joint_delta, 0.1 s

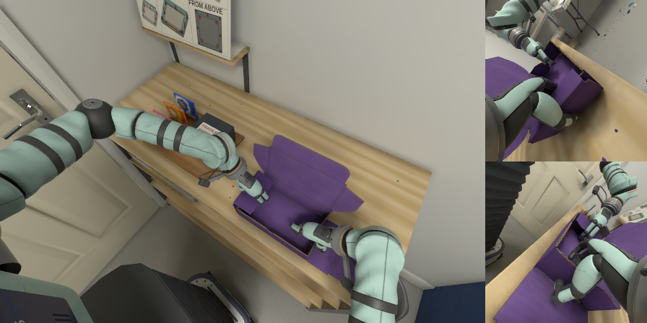R joints 39 28 -22 79 110 -103 -35, 481 -124 14, -1 11 -99, -9 99 11, 29, tips 13 11 90, 13 68 91, 5 36 62. L joints 65 46 -74 95 93 -49 -11, 478 60 21, 11 4 -99, -17 99 2, 24, tips 12 -23 103, 17 -62 103, 3 -59 103. Torso joints 291. Base. Camera 281 -133 646, 36 40 -84, 68 -73 -6

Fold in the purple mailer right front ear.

R515483480494509488493499t500500500i500500500m500500500 L489495500490500509480485t505469486i500516497m500500500 B500500500
